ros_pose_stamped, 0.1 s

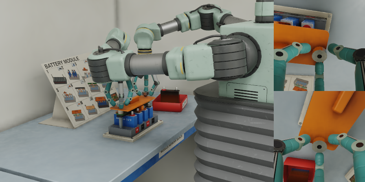R 578 -140 998, 0 0 -100, 100 4 0, 38, tips 0 -27 146, 23 14 146, -23 14 146. L 549 57 997, -1 0 -100, -72 69 0, 37, tips 0 26 146, 23 -13 147, -23 -13 146. Base. Camera -409 1163 1392, 60 -76 -23, -79 -62 -2
right_pose: {position: {x: 0.5783, y: -0.1397, z: 0.9976}, orientation: {x: -0.693, y: -0.721, z: -0.001, w: 0.001}}
right_gripper: {position: 0.0378}
right_thumb: {thumb_x: 0.0000, thumb_y: -0.0270, thumb_z: 0.1460}
right_index: {index_x: 0.0231, index_y: 0.0136, index_z: 0.1462}
right_middle: {middle_x: -0.0231, middle_y: 0.0137, middle_z: 0.1464}
left_pose: {position: {x: 0.5495, y: 0.0567, z: 0.9969}, orientation: {x: 0.391, y: -0.920, z: 0.000, w: 0.005}}
left_gripper: {position: 0.0373}
left_thumb: {thumb_x: 0.0000, thumb_y: 0.0264, thumb_z: 0.1461}
left_index: {index_x: 0.0231, index_y: -0.0133, index_z: 0.1465}
left_middle: {middle_x: -0.0234, middle_y: -0.0134, middle_z: 0.1462}
base: {forward: 0.0000, left: 0.0000, turn_left: 0.000}

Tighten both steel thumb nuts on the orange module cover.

right_pose: {position: {x: 0.5783, y: -0.1396, z: 0.9975}, orientation: {x: -0.676, y: -0.737, z: 0.000, w: 0.002}}
right_gripper: {position: 0.0380}
right_thumb: {thumb_x: 0.0000, thumb_y: -0.0271, thumb_z: 0.1460}
right_index: {index_x: 0.0236, index_y: 0.0133, index_z: 0.1464}
right_middle: {middle_x: -0.0226, middle_y: 0.0132, middle_z: 0.1466}
left_pose: {position: {x: 0.5494, y: 0.0567, z: 0.9967}, orientation: {x: 0.412, y: -0.911, z: -0.002, w: 0.002}}
left_thumb: {thumb_x: 0.0000, thumb_y: 0.0256, thumb_z: 0.1463}
left_index: {index_x: 0.0230, index_y: -0.0131, index_z: 0.1465}
left_middle: {middle_x: -0.0229, middle_y: -0.0128, middle_z: 0.1463}
base: {forward: 0.0002, left: 0.0000, turn_left: 0.000}
